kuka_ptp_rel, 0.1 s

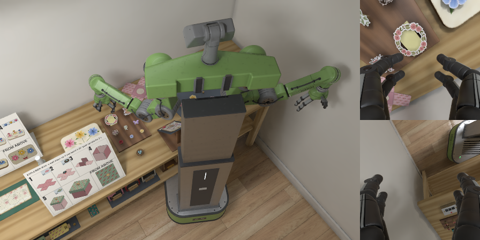R joints 90 -17 94 41 106 163 -74, 79 -609 253, 0 -1 -100, 0 100 -1, 126, tips 18 -74 147, 18 74 147, -18 74 147, -18 -74 147. L joints 58 -11 46 76 127 141 -35, 300 529 98, 4 0 -100, 23 97 1, 58, tips 18 37 146, 18 -37 146, -18 -37 147, -18 37 147. Torso joints 770. Base. Camera -792 218 1602, 54 -7 -84, -12 -99 0

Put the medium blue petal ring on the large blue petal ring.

L: PTP_REL {A1 -3.75, A2 -0.98, A3 0.35, A4 1.16, A5 -1.30, A6 1.08, A7 2.78}
L: GRIP(57.9)
